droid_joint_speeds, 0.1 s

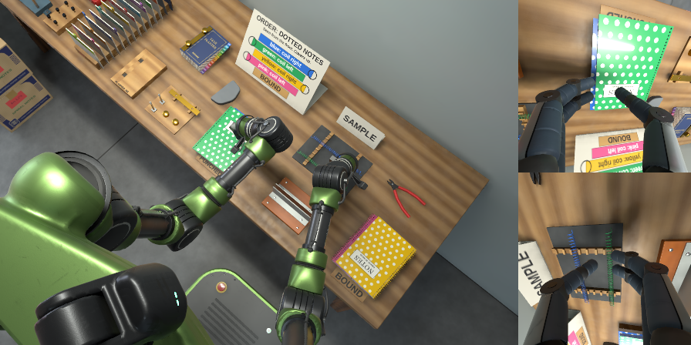R joints -26 18 75 -25 -49 -146, 638 -3 77, 17 1 -99, -99 -1 -17, 19, tips 0 -19 146, 12 17 147, -12 17 147. L joints -6 10 92 -53 -103 -94, 521 292 111, -1 21 -98, -3 98 21, 29, tips 0 24 145, 12 -23 147, -12 -23 147. Torso joints 726. Base. Camera 137 -115 1336, 26 23 -94, 66 -76 -1

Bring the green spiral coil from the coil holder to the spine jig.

[0.00, -0.01, 0.02, 0.01, 0.00, -0.01, 0.85, 0.000, 0.000, 0.000, 0.000, 0.000, 0.000, 0.000, 0.000, 0.000, -0.01, -0.01, 0.01, 0.00, -0.01, 0.00, 0.77, 0.000, 0.000, 0.000, 0.000, 0.000, 0.000, 0.000, 0.000, 0.000, 0.000, 0.000, 0.000, 0.00]
